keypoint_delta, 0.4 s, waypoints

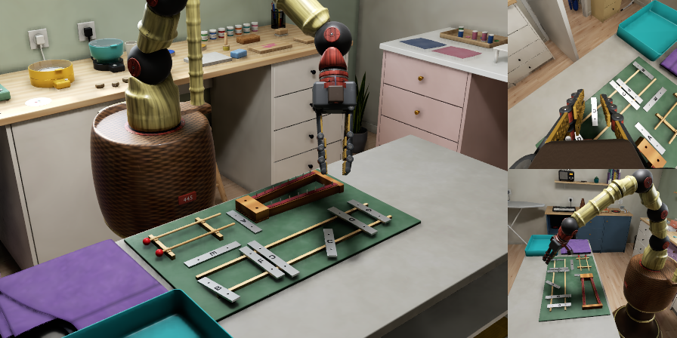R 167 569 1193, -1 84 -54, -100 1 3, 34. Base. Camera 789, -1 44 90, 100 1 0

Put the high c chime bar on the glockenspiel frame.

R500597500 B500500500
